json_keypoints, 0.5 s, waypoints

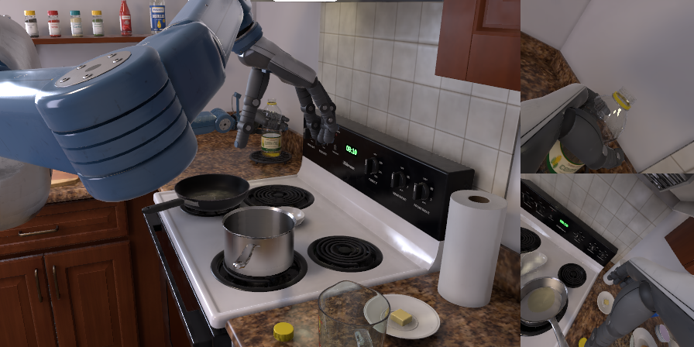R 607 -286 375, 0 0 -100, 100 0 0, 136, tips 21 -16 175, 30 148 177, 6 149 178, -18 150 173, -40 147 146. L 1030 655 153, 87 -43 -24, -44 -90 0, 84, tips 22 -12 177, 30 -117 178, 6 -117 178, -18 -117 173, -37 -120 157. Camera 241 -1120 615, 34 88 -33, 93 -36 0
{"right": {"points": [606.8, -286.5, 495.0, 528.7, -286.4, 374.9, 685.0, -286.2, 375.0], "thumb": [21.3, -15.5, 175.3], "index": [29.9, 148.5, 177.0], "middle": [5.6, 149.2, 177.9], "ring": [-17.8, 149.7, 172.7], "little": [-39.8, 147.0, 145.9]}, "left": {"points": [925.4, 706.2, 181.0, 1007.6, 608.6, 152.7, 1052.9, 701.6, 152.5], "thumb": [21.6, -12.2, 176.5], "index": [29.7, -117.1, 177.8], "middle": [5.7, -117.0, 177.7], "ring": [-17.9, -117.4, 172.6], "little": [-37.4, -120.1, 156.8]}}

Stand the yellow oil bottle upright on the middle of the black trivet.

{"right": {"points": [606.9, -286.3, 495.0, 528.8, -286.3, 374.9, 685.1, -286.0, 375.0], "thumb": [21.2, -15.5, 175.3]}, "left": {"points": [925.4, 706.3, 180.9, 1005.1, 603.7, 152.6, 1055.3, 706.8, 152.4], "thumb": [21.7, -8.0, 176.5], "index": [29.7, -124.1, 177.8], "middle": [5.7, -124.0, 177.7], "ring": [-17.9, -125.4, 172.6], "little": [-38.8, -131.5, 153.0]}}
